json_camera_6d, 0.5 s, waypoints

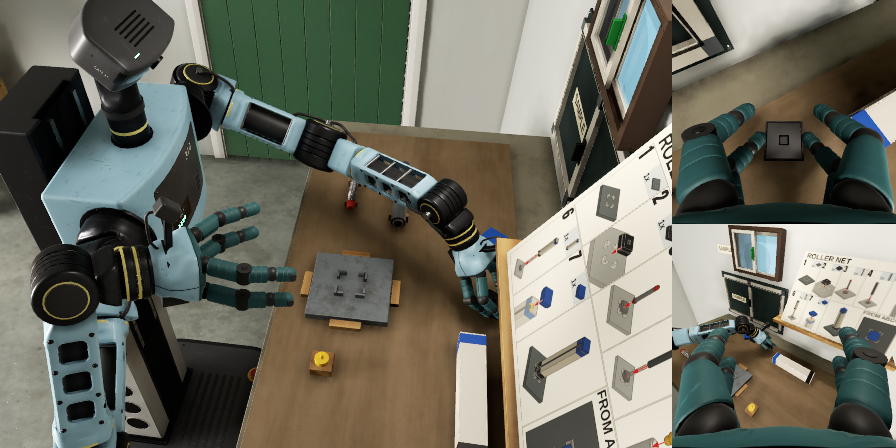R -84 34 737, 91 -13 39, 39 56 -73, 112, tips 19 -66 131, 19 66 131, -19 66 131, -19 -66 131. L 306 141 1154, 53 81 24, -61 57 -55, 60, tips 19 38 131, 19 -38 131, -19 -28 132, -19 28 132. Base. Camera 993, -1 -70 -71
{"right": {"position": [-0.084, 0.034, 0.737], "rotation": [0.121, -0.815, -0.567, 0.390, 0.564, -0.728], "gripper": 0.112, "thumb": [0.019, -0.066, 0.131], "index": [0.019, 0.066, 0.131], "middle": [-0.019, 0.066, 0.131], "ring": [-0.019, -0.066, 0.131]}, "left": {"position": [0.306, 0.141, 1.154], "rotation": [0.582, -0.143, -0.800, -0.614, 0.568, -0.548], "gripper": 0.060, "thumb": [0.019, 0.038, 0.131], "index": [0.019, -0.038, 0.131], "middle": [-0.019, -0.028, 0.132], "ring": [-0.019, 0.028, 0.132]}, "base": [0.000, 0.000, 0.000]}

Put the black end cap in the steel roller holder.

{"right": {"position": [-0.085, 0.034, 0.737], "rotation": [0.120, -0.816, -0.566, 0.390, 0.563, -0.729], "gripper": 0.112, "thumb": [0.019, -0.066, 0.131], "index": [0.019, 0.066, 0.131], "middle": [-0.019, 0.066, 0.131], "ring": [-0.019, -0.066, 0.131]}, "left": {"position": [0.245, 0.061, 1.139], "rotation": [0.427, 0.029, -0.904, -0.830, 0.408, -0.380], "gripper": 0.060, "thumb": [0.019, 0.038, 0.131], "index": [0.019, -0.038, 0.131], "middle": [-0.019, -0.010, 0.128], "ring": [-0.019, 0.011, 0.128]}, "base": [0.000, 0.000, 0.000]}
